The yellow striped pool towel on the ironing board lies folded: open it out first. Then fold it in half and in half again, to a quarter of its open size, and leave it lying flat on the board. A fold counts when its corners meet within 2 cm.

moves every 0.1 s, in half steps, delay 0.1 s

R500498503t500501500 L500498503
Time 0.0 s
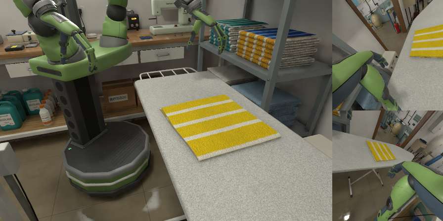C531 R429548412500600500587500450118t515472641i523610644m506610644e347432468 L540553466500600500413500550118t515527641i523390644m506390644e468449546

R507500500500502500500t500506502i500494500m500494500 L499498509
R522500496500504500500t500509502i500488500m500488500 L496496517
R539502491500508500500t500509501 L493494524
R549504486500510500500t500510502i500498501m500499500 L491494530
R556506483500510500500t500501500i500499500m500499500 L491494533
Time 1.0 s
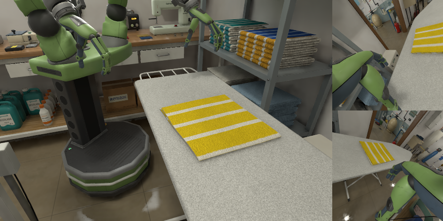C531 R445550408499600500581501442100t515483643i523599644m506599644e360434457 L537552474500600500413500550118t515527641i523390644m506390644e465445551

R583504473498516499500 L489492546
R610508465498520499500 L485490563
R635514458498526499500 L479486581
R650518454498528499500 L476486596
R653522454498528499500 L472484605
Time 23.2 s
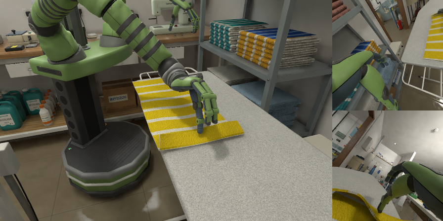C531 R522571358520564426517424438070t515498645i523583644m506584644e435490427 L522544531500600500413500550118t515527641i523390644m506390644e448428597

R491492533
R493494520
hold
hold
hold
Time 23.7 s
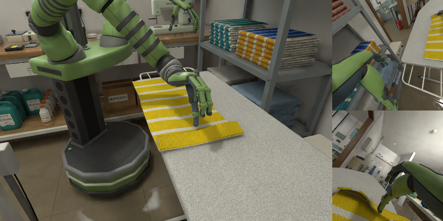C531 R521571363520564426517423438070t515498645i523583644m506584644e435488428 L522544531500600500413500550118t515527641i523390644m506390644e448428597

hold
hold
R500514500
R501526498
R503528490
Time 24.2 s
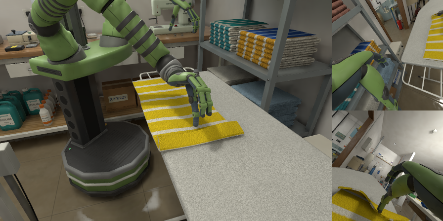C531 R521572363520564426517424438070t515498645i523583644m506584644e436490428 L522544531500600500413500550118t515527641i523390644m506390644e448428597

R505518479
R505504472
R506494467
R506482467
R506474467
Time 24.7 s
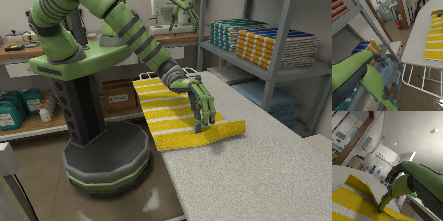C531 R522574358520564426517424438070t515498645i523583644m506584644e436493427 L522544531500600500413500550118t515527641i523390644m506390644e448428597

R506470467
R507472463
R509476460
R508484457
R510492455
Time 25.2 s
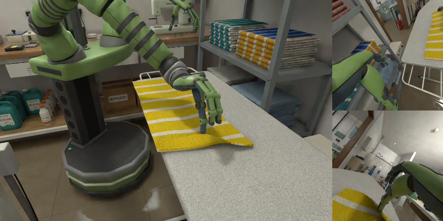C531 R524569351520565426517424438070t515499645i523583644m506584644e435492426 L522544531500600500413500550118t515527641i523390644m506390644e448428597

R511496454
R509486460
R508470469
R504458481
R503454490
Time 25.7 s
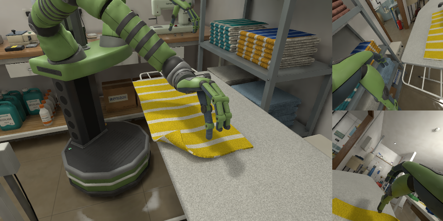C531 R526566343520565426517424438070t515499645i523583644m506584644e435494425 L522544531500600500413500550118t515527641i523390644m506390644e448428597

R501464496
hold
hold
hold
R499496502
hold
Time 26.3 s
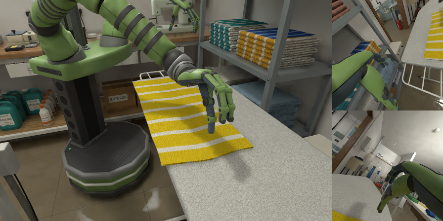C531 R526561342520564426517424438070t515499645i523583644m506584644e434492425 L522544531500600500413500550118t515527641i523390644m506390644e448428597

R498496503t500497500i500503500m500502500
R496496517504500501500t500492498i500508500m500508500
R490494535508500503500t500488500i500513500m500513500
R484492560517500504500t500488499i500512500m500512500
R478488580521500505500t500494500
R473488604529500508500t500495499
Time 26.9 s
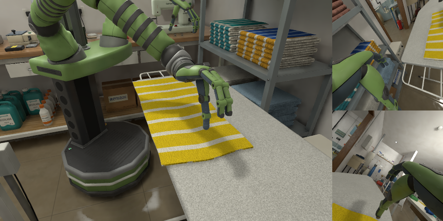C531 R524561350519569431518428433097t515485644i523598644m506597644e432486427 L522544531500600500413500550118t515527641i523390644m506390644e448428597

R468486622535500510500e461426517
R462488640539500511500
R461488651544502511500t500497498
R458492659544502511500t500499498
R459496662541502512500
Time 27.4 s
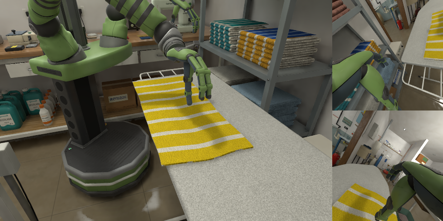C531 R517560377514585450522448417101t515483643i523598644m506598644e424471431 L522544531500600500413500550118t515527641i523390644m506390644e448428598

R456504662537500509500
R456508662535500510500
R456514662530500509500
R458518664529502508500
R457522661529502508500e498478520
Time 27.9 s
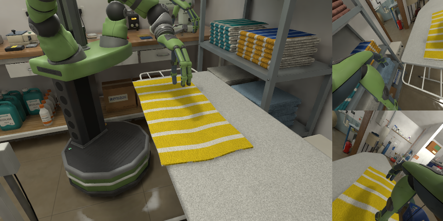C531 R509563409509595470524469408100t515483643i523598644m506598644e419461436 L522544531500600500413500550118t515527641i523390644m506390644e448428598

R457522661529502508500e502484518
R458522659529500508500
R458522656529500508500
R460520646526500509500
R465518632524500507500
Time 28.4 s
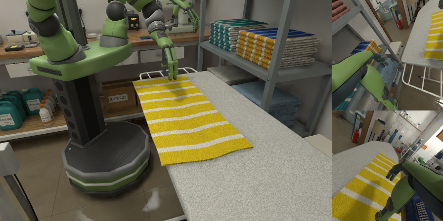C531 R500568440504599488525488404100t515483643i523598644m506598644e420458441 L522544531500600500413500550118t515527641i523390644m506390644e448428598

R470516611520500507500
R474514592517500504500
R480510569512500504500
R484506550
R491502530506500502500
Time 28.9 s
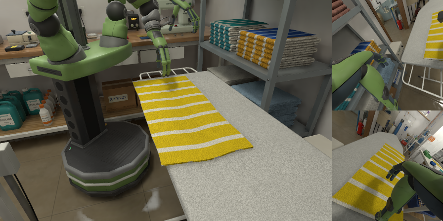C531 R495570458500600498525498403100t515483643i523598644m506598644e422457444 L522544531500600500413500550118t515527641i523390644m506390644e448428598

hold
hold
hold
hold
R498516499t500499500i500501500m500501500
R498532499498502499500
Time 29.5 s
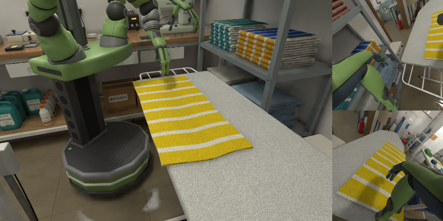C531 R495571461500600500525500403100t515483643i523598644m506598644e423458444 L522544531500600500413500550118t515527641i523390644m506390644e448428598

R498548499e530532492
R498552499496500499500m500501500e533534492
R498548499
R497540500
R497532500
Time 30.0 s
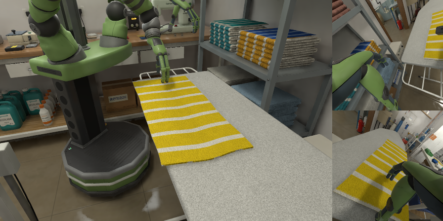C531 R495579460500600499525499403102t515483643i523599644m506599644e428463443 L522544531500600500413500550118t515527641i523390644m506390644e448428598

R497526500t500503500i500498500m500497500
R498518499t500503503i500496500m500495500
R501510496t500504503i500498500m500499500
R499504494t500512501i499492500m500495500
R500504493503500500500t500502501i500496500
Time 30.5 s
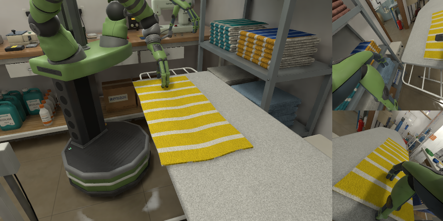C531 R495583460500600498525498403097t515484645i523597644m506597644e430465442 L522544531500600500413500550118t515527641i523390644m506390644e448428597

R500504493t500504497i500495500m500495500
R500502493t500502497i500495500m500493500
R499502494i500495500
R500502493503500502500t500509501i500493500m500493501
R499502494t500511502m500489500
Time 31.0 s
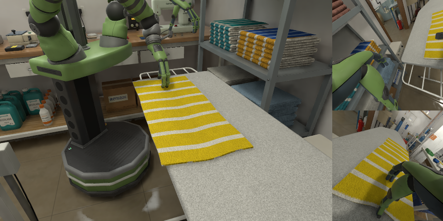C531 R495583458501600498525498403084t515492643i523590644m506591643e429465442 L522544531500600500413500550118t515527641i523390644m506390644e448428597

R499502494506500502500t500507501i500493500m500488500
R499502494t500505501i500489500m501500500
R499502494507500500500t500505501i500493500
R499502494t500505501i500494500m500504500
R500502493506500502500t500508501i500501500
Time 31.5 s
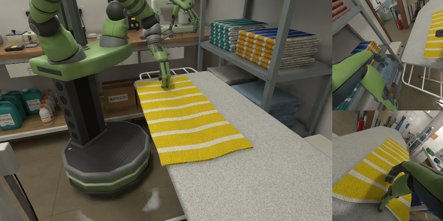C531 R496583456500600500525500403068t515501645i523583644m506585643e428465441 L522544531500600500413500550118t515527641i523390644m506390644e448428598

R501502491506500502500t500503501i500499500m500500501
R501502491506500502500t500510502i500492499m500495500
R501504488506500502500t501519502i499486498m500492499
R500504490506500502500t501524502i499484498m500491499
R500502493508500503500t501522500i499484497m500491499
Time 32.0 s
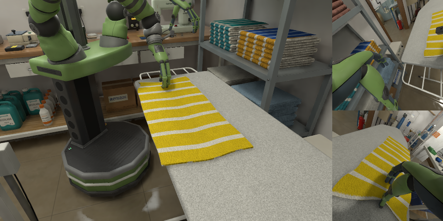C531 R496583455499600503525503403046t515516647i522575643m506580642e427465439 L522544531500600500413500550118t515527641i523390644m506390644e448428597

R499502494509500501500t501519500i499485498m500489500
R500502493t501516499i500488498m500488499
R499502492507500500500t501514498i500488498m500488499
R500502493504500501500t501513498i499489498m500489499
R499502494t501514498i499489498m500490500
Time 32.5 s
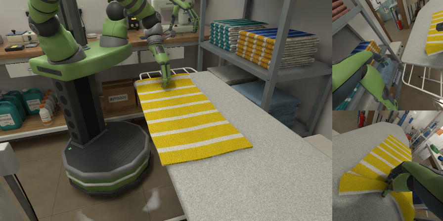C531 R497583453498600507525507403012t516535647i522558641m506566641e425465437 L522544531500600500413500550118t515527641i523390644m506390644e448428598

R500502493t501516498i499488498m500491500
R499502492502500501500t501517497i499487497
R500502490504500501500t501519497m500495500
R500502490506500502500i498487497m500496500
R500502493506500502500t501522497
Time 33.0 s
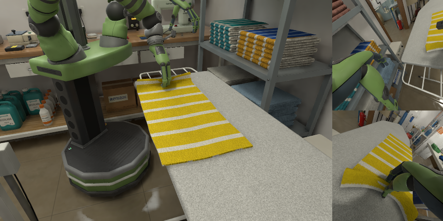C531 R497583452498600509525509403007t516533647i522555641m506555641e425465436 L522544531500600500413500550118t515527641i523390644m506390644e448428598

R499500494m500497499
R499490494500500500500t501523497i499488496m500497499
R500476490496500499500
R502458487494500498500
R503444485491500499500t501523496i498487495
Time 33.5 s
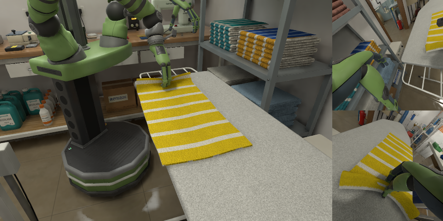C531 R497582450498600509524510403006t515534647i523555643m506555642e423464437 L522544531500600500413500550118t515527641i523390644m506390644e448428598

R502434484490500497500m500496499e474472509
R503430482488500496500i497486495
R502436484490498497500i497485495m500495499
R503444485490500497500t501523496
R501462491m500494498
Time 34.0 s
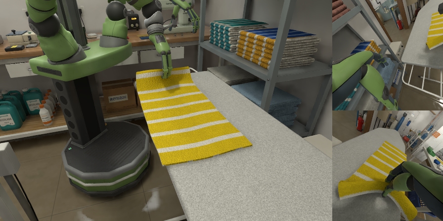C531 R498570447499600502525502403006t515534646i522555643m506555642e418458439 L522544531500600500413500550118t515527641i523390644m506390644e448428598

Ri498484494
Rt502524497m500494498
hold
Rm499493498
Rt502525496
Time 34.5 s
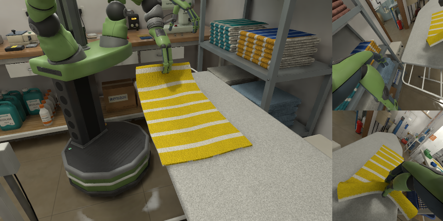C531 R498566446500600500524500403005t515534646i523554644m507555642e418457439 L522544531500600500413500550118t515527641i523390644m506390644e448428598

hold
hold
hold
hold
hold
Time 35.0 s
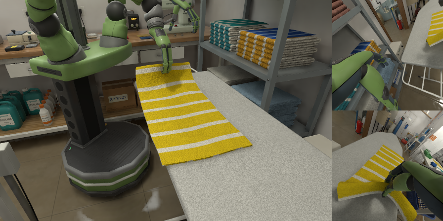C531 R498566446500600500524500403005t515534646i523554644m506554643e418457439 L522544531500600500413500550118t515527641i523390644m506390644e448428598

hold
R498496499
R502482487498498499500
R505466472497498498500
R511444454494498498500
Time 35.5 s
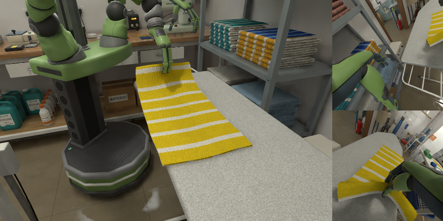C531 R499565445500600500525500403005t515534646i523554644m506554643e416457439 L522544531500600500413500550118t515527641i523390644m506390644e448428598

R516430440492498497500
R520422423491500499500
R522420410490500497500
R526428398483500496500
R527438389479500495500e488502489
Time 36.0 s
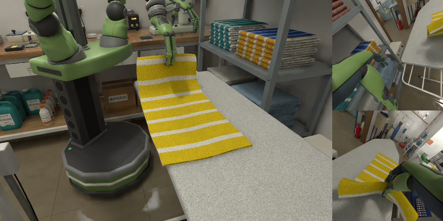C531 R503552431501600494525494403005t515534646i523554644m506554643e411453439 L522544531500600500413500550118t515527641i523390644m506390644e448428598

R529454383476500493500i497484493e497510483
R528468380475500494500
R528486378473500493500
R528502378473500493500
R530522379473500493500
